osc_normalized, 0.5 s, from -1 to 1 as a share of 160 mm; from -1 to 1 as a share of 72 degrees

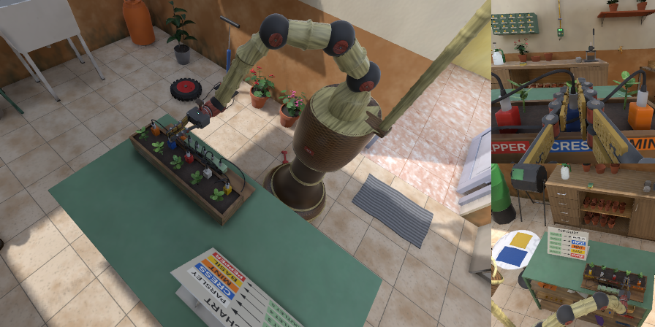R 739 -389 150, 99 13 2, 13 -99 1, 12. Base. Camera 985 222 920, -43 -34 -84, -73 68 9

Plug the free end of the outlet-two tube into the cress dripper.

[-0.006, -0.002, 0.002, -0.005, 0.002, 0.001, 0.61, 0.000, 0.000, 0.000]
